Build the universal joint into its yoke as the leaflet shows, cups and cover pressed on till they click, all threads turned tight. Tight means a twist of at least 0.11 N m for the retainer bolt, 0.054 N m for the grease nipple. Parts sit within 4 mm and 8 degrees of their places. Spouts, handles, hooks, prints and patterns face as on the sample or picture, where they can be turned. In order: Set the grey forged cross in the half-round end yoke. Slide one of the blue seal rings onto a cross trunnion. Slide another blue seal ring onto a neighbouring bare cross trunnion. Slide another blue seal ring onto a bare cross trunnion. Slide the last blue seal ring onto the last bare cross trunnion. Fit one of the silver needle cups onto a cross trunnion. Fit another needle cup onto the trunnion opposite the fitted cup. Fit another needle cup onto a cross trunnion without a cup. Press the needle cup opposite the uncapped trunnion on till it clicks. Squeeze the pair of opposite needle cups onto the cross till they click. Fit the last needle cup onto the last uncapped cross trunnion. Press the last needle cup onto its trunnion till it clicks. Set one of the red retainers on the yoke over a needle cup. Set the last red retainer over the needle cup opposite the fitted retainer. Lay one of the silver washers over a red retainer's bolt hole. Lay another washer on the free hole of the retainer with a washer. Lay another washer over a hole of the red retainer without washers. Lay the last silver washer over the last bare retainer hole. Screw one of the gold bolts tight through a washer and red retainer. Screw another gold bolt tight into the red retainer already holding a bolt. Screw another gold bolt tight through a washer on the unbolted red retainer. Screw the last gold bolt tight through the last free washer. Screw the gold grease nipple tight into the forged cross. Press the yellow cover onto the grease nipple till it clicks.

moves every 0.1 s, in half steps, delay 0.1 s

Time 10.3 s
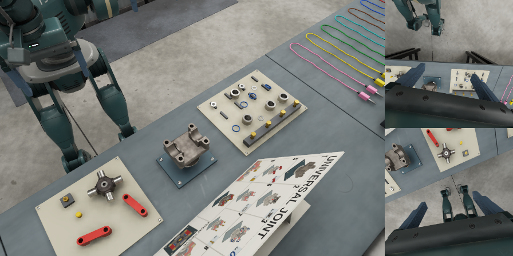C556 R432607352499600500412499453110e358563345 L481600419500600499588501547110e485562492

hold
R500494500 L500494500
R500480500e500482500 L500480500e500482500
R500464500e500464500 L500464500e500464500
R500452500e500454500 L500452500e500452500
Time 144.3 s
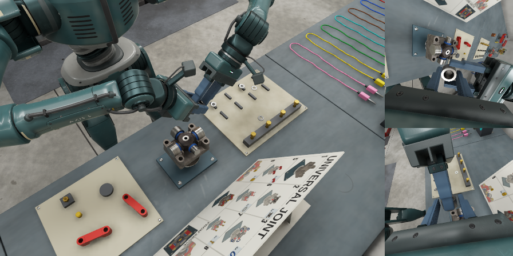C556 R509632359556571544562500421044e406597314 L509631356445571456444429456034e557605452

R500500500500500500500
hold
R500500500
R500500500500500500494
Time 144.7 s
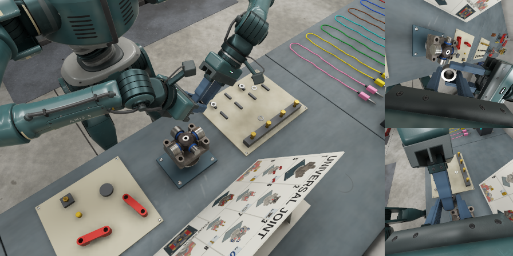C556 R509632359556571544562500421034e406597314 L509631356445571456444429456034e557605452

hold
hold
L500498500500500500511
hold
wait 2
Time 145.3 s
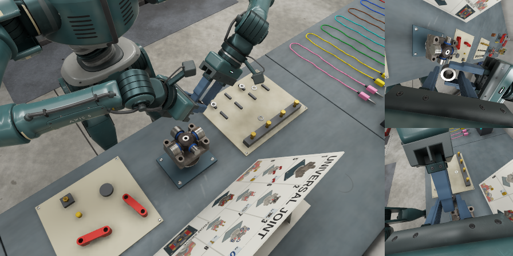C556 R509632359555571543562500421034e406597314 L509631356445571456444429456045e557605452

L502498502
L506494504
L511486509
L519476515
R500496498496496500500 L527466522
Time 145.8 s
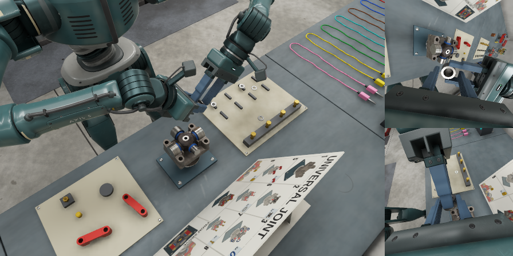C556 R509632359556571544562500421034e406597314 L511628358445571456444429457045e557604454

R500492492488492499500 L534458526
R503488480474480496500e510476503 L531472518488510499540
R506490464458468497500 L520504503464528496540
R509496448444456499500 L505536488446542493540
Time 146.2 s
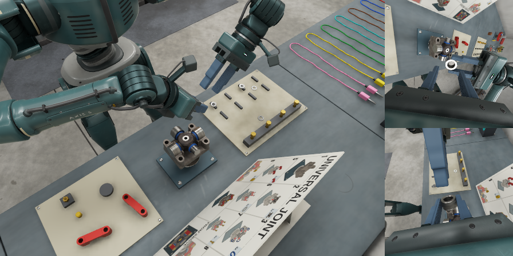C556 R510630355551577538572486432034e409593314 L517623361442567453440426469056e557604459

R510506440438448500500 L497550482437546488540
R510516436438442504500 L493552480435544486540
R508524438439438508500 L491550479433540486536
R506534442441436510500e543478519 L489550479431536486500
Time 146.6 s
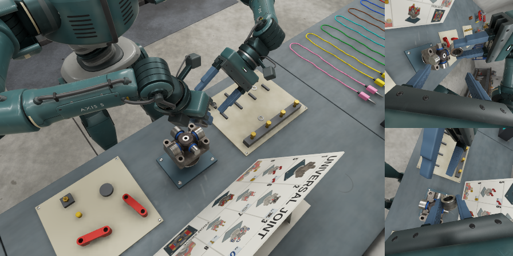C556 R512633342538590519591467477034e417588317 L516634357432549446432431523092e555617461

R501542448445434515500 L491550479429532484500
R499546454447432519500 L489550477427528481500
R496552464450432523500 L489548477425526481500
R494554474456436525500 L491546479429522482500
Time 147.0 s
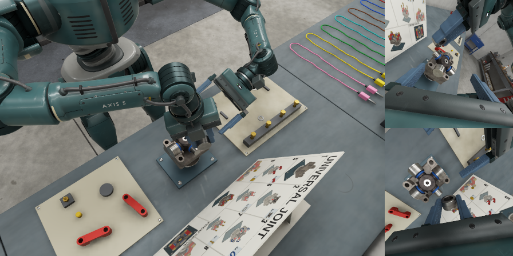C556 R512643333522598498592480533034e425587321 L514644353425529441434463565110e549632460

R491550481464442526500 L493540480437516482500
R493538490477458519500 L493530484449510487500
R494526498489480509500 L495520486465506490500
R496516502 L497510492480504495500
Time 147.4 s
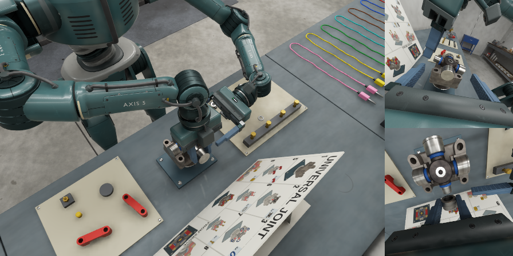C556 R511651330512598485579500562034e431588324 L513651349422515439438497578110e542643457

hold
hold
hold
L500500500
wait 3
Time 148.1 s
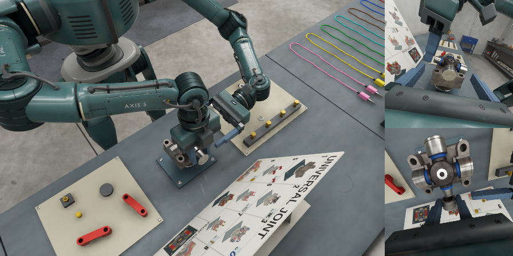C556 R510652330512598485579500561034e431589324 L513652349422514439438500579110e542644456

R500500506500498500500e502490502
R499502510e502492502
R501502510500498500500
hold
hold
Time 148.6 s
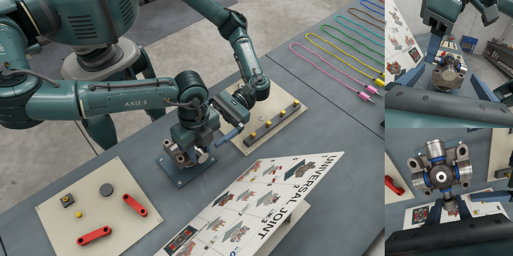C556 R510653332512598485578500562034e431588324 L513652349422514439438500579110e542644456

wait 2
R498500500
R496500500
R494500504
R494500508
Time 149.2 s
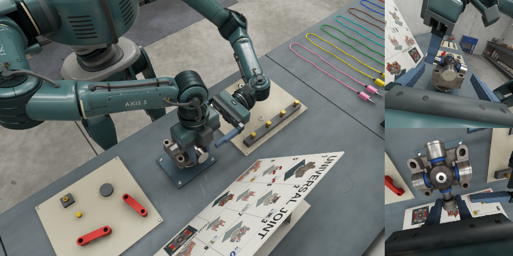C556 R510653332512598486578500562034e430588324 L513652349422514439438500579110e542643456

R493500510
R493502510
R493502510
R493502510
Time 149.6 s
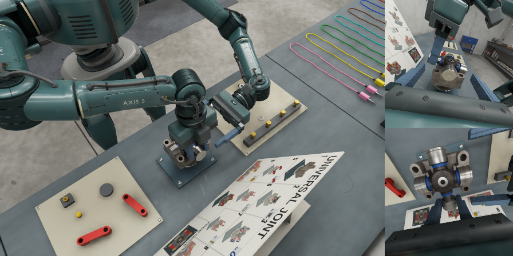C556 R508653334512598485578500562034e430588323 L513652349422514439438500579110e542643456

R493500510
R494500508
R494500508
hold
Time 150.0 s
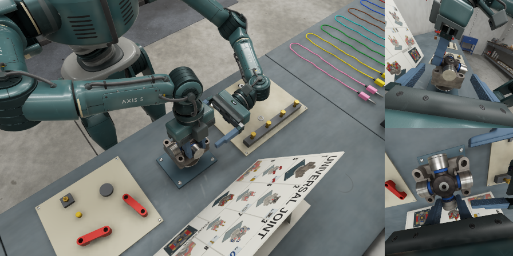C556 R507653335512598485578500562034e429587323 L513652349422514439438500579110e542643456

hold
hold
R498504504506500504500 L492500496
R498506504509500509500 L485502489
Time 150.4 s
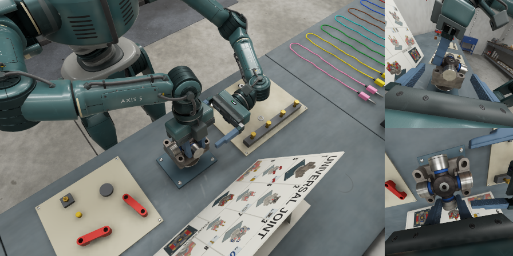C556 R507653335512598486578500562034e429588323 L513652348422514439438500579110e542644456

R498508504515500513500 L479504485
R496510506519498515500 L477504485
R496508506517498513500 L479504487
R496506506513500509500 L481504489
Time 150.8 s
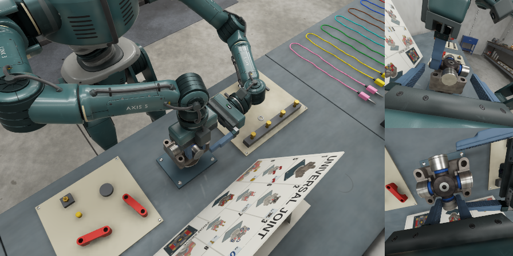C556 R507655335503600496578500563034e431590324 L508653345422514439438500579110e541645453

L488502493
hold
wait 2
L498500500
L494500496
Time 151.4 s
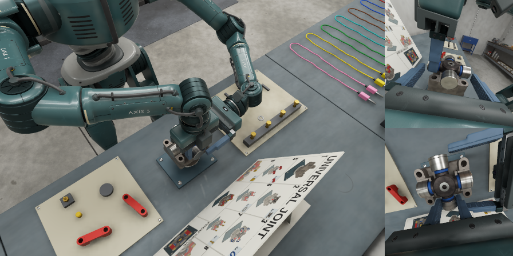C556 R507655335502600498578499562034e432591324 L507653344422514439438500579110e540645452

L490500493
L490500493
L490502493
L487502491
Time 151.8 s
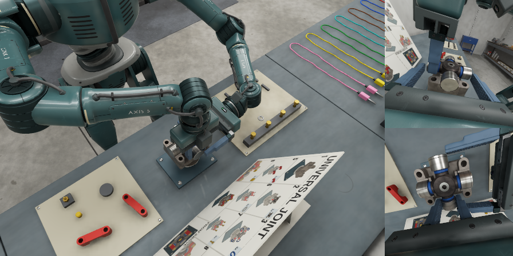C556 R507655335502600498578500562034e432591324 L506653343422514439439500579110e540645451

L485502489498498498500
R498500500500500500500 L500500500500498500500
L504498502500498500500
hold
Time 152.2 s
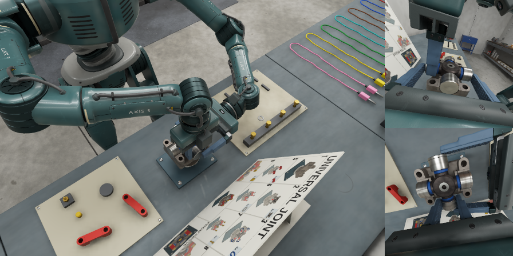C556 R507655335502600498578499562034e432591324 L505653343422514440439500579110e540645451

hold
hold
hold
hold
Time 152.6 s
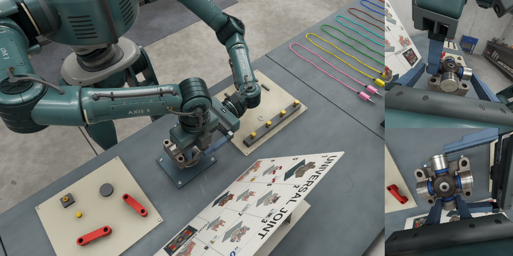C556 R507655335502600498578500562034e432591324 L506653343422514439439500579110e540645451

L508500506500498500500
L515498513
L523496517
L525496520
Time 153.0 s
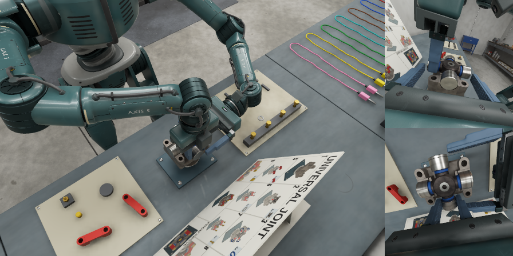C556 R507655335502600498578500562034e432591324 L508653345422514438438500578110e540645453

L523496519
L519496515
L509498509
hold
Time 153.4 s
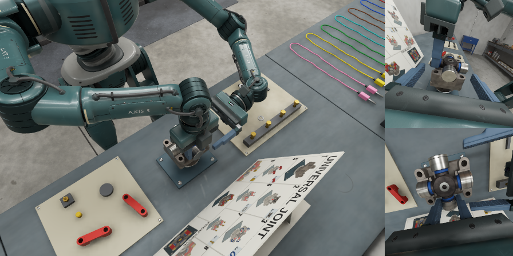C556 R507655335502600498578500562034e432591324 L512652348422514438438500578110e541644456

hold
hold
L500500500
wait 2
L494500496
L487502491
L481502487
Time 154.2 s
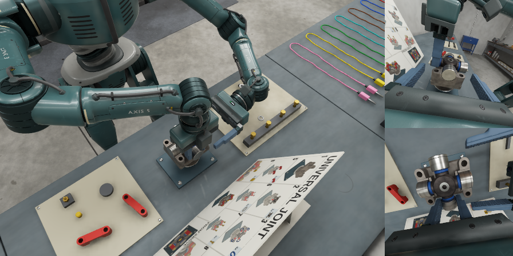C556 R507655335502600498578500562034e432591324 L512652348422514438438500578110e541644455

L479502485
L481502487
L485502489
L490502493
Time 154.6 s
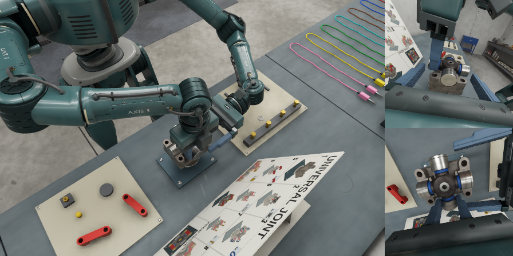C556 R507655335502600498578500562034e432591324 L508653345422514439438500578110e540645453

hold
L500500500
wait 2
L496500498
L492500494
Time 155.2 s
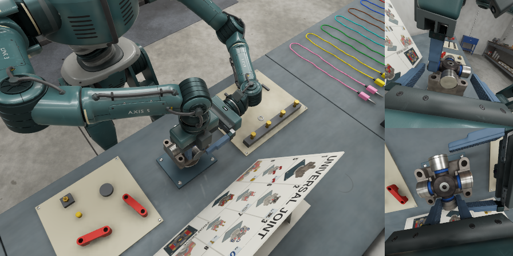C556 R507655335502600498578500562034e432591324 L507653344422514439438500578110e540645453

L491502491
L491502491
L490502493
L490500493
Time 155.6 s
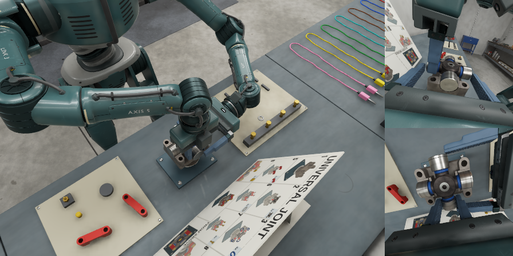C556 R507655335502600498578500562034e432591324 L505653343422514438438500578110e539646451

L490500493
L490502493
L490502493
L490502493
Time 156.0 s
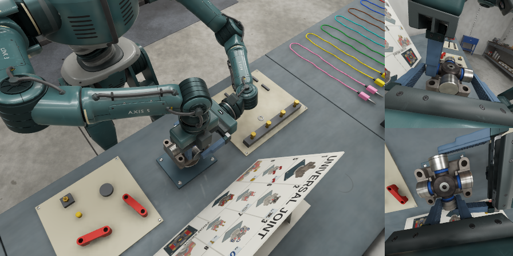C556 R507655335502600498578500562034e432591324 L503654341422514439438500578110e539646450

L490502493
L492502494
hold
hold
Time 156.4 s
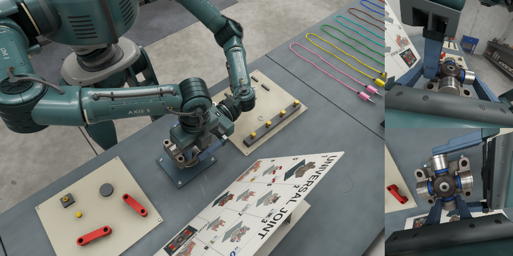C556 R507655335502600498578500562034e432591324 L502654340422514439438500578110e538647449

hold
L500498500498500502460
L500498500496498504460
L500500498496498504460
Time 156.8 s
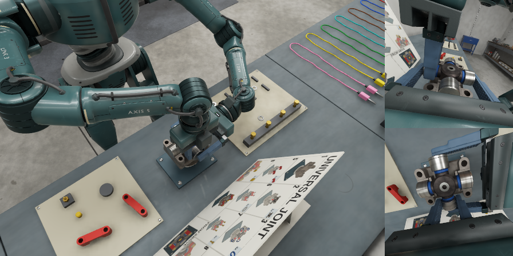C556 R507655335502600498578500562034e432591324 L501654340422513439438500579106e538647449

L502500498498500502460
L500500498498500502460
L500500498498500502460
hold
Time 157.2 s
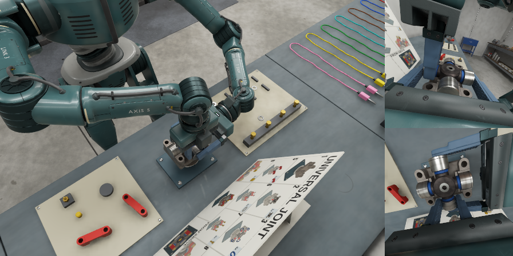C556 R507655335502600497578500562034e432591324 L501654340422511438438500578105e537648449

hold
hold
L500500498500500500510
L500500498502500498500
R500498498 L500500498502500496500
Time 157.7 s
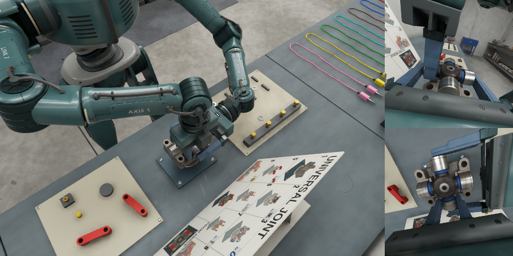C556 R507655335502600498578500562034e432591324 L501654340422512438438500578110e538647449

L500500500502500496500
hold
hold
R500498498500500500510
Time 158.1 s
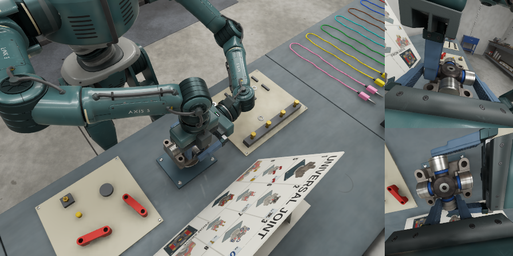C556 R507655335502600498578500562034e432591324 L501654340423514438438500578110e538647449

R500498498500500500508
L500500500
hold
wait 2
R500484502
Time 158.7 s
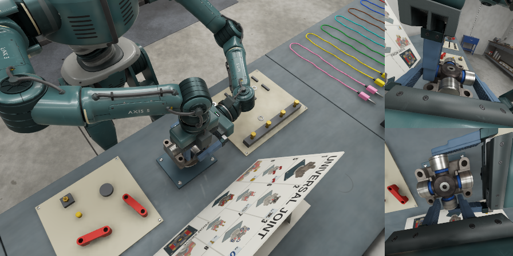C556 R507655335502600498578500562042e432591324 L501654340423514438438500578110e538647449

R496466498500500500488
R477460485500496500500
R454466469500492500500
R433478454502490500500
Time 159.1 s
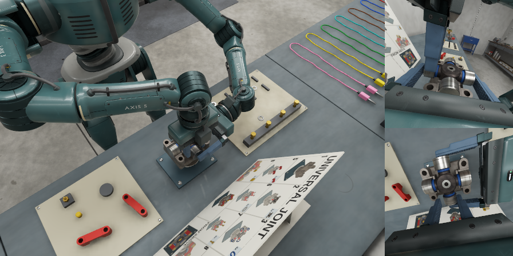C556 R505649334502600498578500563032e430588323 L502654340423514438438500578110e538647449

R421490445502490502500e422488467
R415506443502488502500
R417516445500488502500
R419532447500488502500
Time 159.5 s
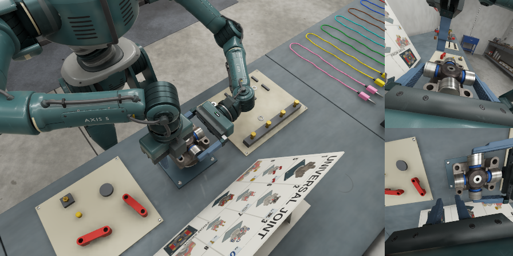C556 R488647322502600499572500570030e410587315 L501654340423514438438500578110e538647449

R425544449500488502500
R431560454502488502500
R438570458502488502500e446524493
R452572467500490502500e460524496
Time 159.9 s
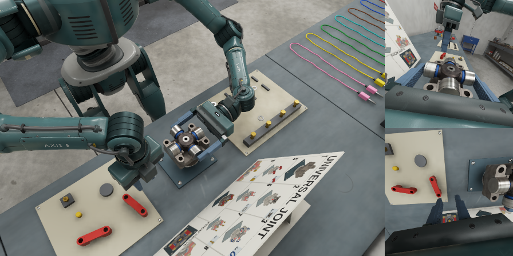C556 R473657312501600500565500576030e396593312 L501654340423514438438500578110e538647449

R465564476500492502500
R479550487500494500500
R489534491500496500500
R496514496
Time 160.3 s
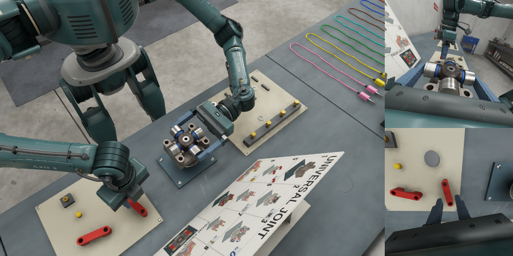C556 R466670307500600500561500579030e393598312 L501654340423514438438500578110e538647449

hold
R500500500
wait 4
R502508502
R504518502
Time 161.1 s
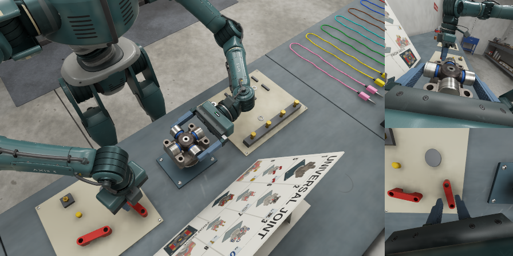C556 R466671307500600500561500579030e393598312 L501654340423514438438500578110e538647449

R502526502
R502526500
R500522500
R500518500
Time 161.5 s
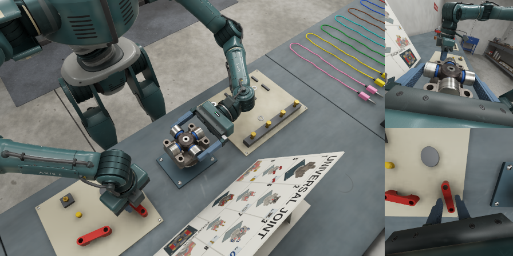C556 R467676307500600500561500579030e394600312 L501654340423514438438500578110e538647449

R500510500
hold
hold
R500500500500500500481
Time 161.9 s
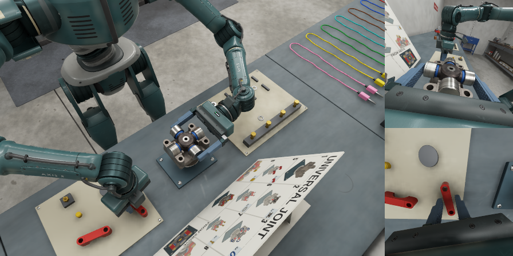C556 R467678307500600500561500579030e394601312 L501654340423514438438500578110e538647449

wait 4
R500500500500500500492
hold
hold
R500486500 L509498509
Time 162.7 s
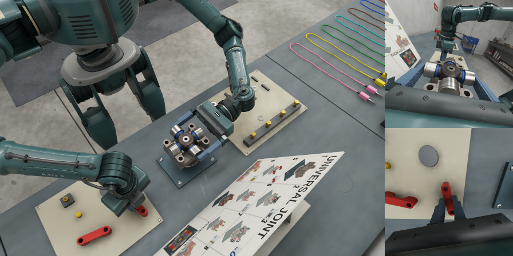C556 R466678307500600500561500579018e394601312 L501654340423514438438500578110e538647449

R500470500 L523496517
R500448500 L540494531
R504434504e496466500 L552492541502500498500e509494519
R521428519500504500500e512462501 L553498549513500485500e533460544
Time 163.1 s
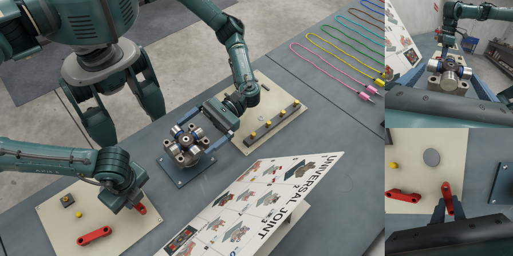C556 R467668307500600500561500579018e393597312 L509653346423515438438500578110e540646454

R538430536500508500500e534466502 L551506553524498467500
R551432551500510500500e546468505 L554508559531498458500e551422545
R557430556502512500500 L556508564535500456500
R558434560502512500500 L556512566537500454500
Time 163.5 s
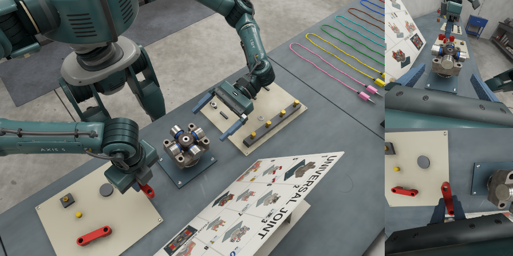C556 R476654317500600500566500575018e401590313 L519654358431546444437501578110e549631463

R560432560500512500500 L558506566535500454500
R562440562500510500500 L556508568535500454500
R566446564500512500500e567470524 L558506570535502454500
R568460568500512500500e572472531 L558506570537500454500
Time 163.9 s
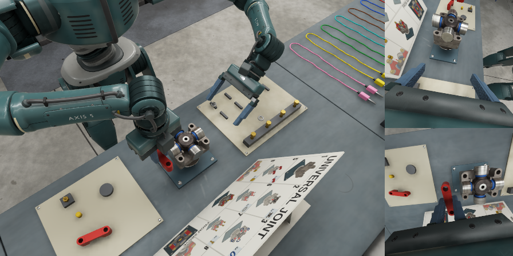C556 R489641330500600500572500569018e414584317 L531655372452578460438501578110e554619468

R570474570500512500500e574480535 L560504570537500454500
R564498564500510498500e568496532 L558502572535500456500
R555518554500508498500e560506530 L558500570535500456500
R536528536500506498500 L554500565533500458500
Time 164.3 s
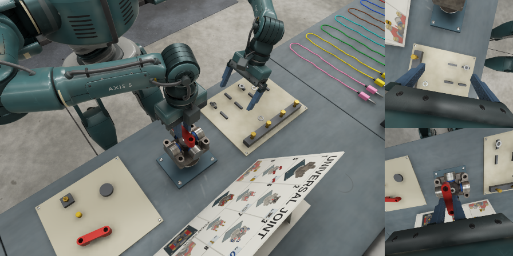C556 R500639342500600500577500564018e426582322 L541656385476595480438501578110e555613470

R521524519 L547498555528500464500
R508514506500502500500 L532500540520502475500
L521500523513502485500
R500500500500500500500 L509500513506500492500
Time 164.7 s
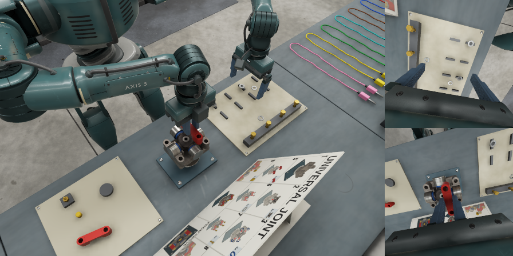C556 R504643346500600500578500562018e432584325 L550656396499600499438501579110e556610471

hold
L500500500
hold
hold
